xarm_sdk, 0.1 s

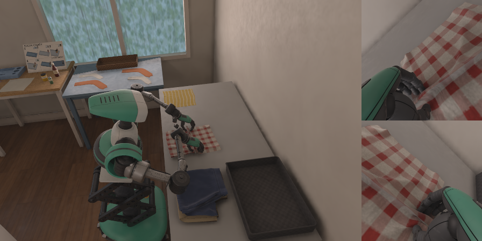R 480 43 15, 1 1 -100, 99 14 1, 28, tips 16 34 121, 21 74 125, 4 80 124, -13 87 122, -28 87 110. L 465 255 15, 1 0 -100, -100 1 -1, 25, tips 16 -36 121, 20 -73 125, 4 -78 124, -13 -87 122, -28 -89 109. Base. Camera 318 -1082 1173, 6 78 -62, 99 -13 -6
right.set_servo_cartesian([480.0, 43.1, 14.7, 179.2, -0.6, 98.3])
right.set_gripper_position(244)
right.move_thumb(16.3, 34.4, 121.4)
right.move_index(20.9, 74.0, 124.9)
right.move_middle(4.4, 79.9, 124.3)
right.move_ring(-12.9, 86.7, 121.7)
right.move_little(-27.6, 86.9, 109.9)
left.set_servo_cartesian([465.2, 255.3, 15.2, -179.3, 0.3, -90.5])
left.set_gripper_position(218)
left.move_thumb(16.4, -36.0, 121.4)
left.move_index(20.4, -72.7, 125.1)
left.move_middle(4.2, -78.4, 124.3)
left.move_ring(-12.8, -87.3, 121.8)
left.move_little(-27.5, -89.1, 108.9)
base.move(0.0, 0.0, 0.0)

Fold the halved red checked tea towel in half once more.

right.set_servo_cartesian([479.2, 42.8, 12.6, 179.3, -0.5, 98.3])
right.set_gripper_position(388)
right.move_thumb(15.3, 16.3, 124.2)
right.move_index(20.9, 81.6, 125.1)
right.move_middle(4.4, 84.0, 124.9)
right.move_ring(-12.8, 88.0, 121.6)
right.move_little(-27.6, 88.8, 109.2)
left.set_servo_cartesian([464.3, 255.6, 13.0, -179.4, 0.3, -90.5])
left.set_gripper_position(364)
left.move_thumb(15.3, -17.3, 123.6)
left.move_index(20.4, -81.0, 125.2)
left.move_middle(4.3, -83.1, 124.9)
left.move_ring(-12.8, -88.2, 121.8)
left.move_little(-27.8, -90.3, 108.9)
base.move(-0.1, -0.2, 0.0)
